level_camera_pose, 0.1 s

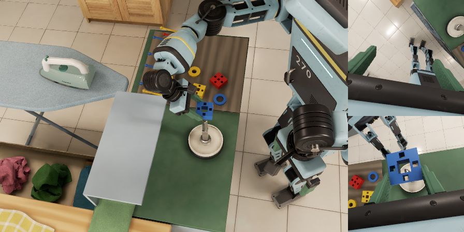R -13 1047 619, 60 80 -7, -12 1 -99, 56. L 200 804 301, 0 100 0, -37 0 93, 110. Base. Camera 1323, -8 87 49, 100 10 0
R497762405560580493488501401056 L550701325500600500463500593110 B500500500

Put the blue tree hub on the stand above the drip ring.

R497764405560580493487501401046
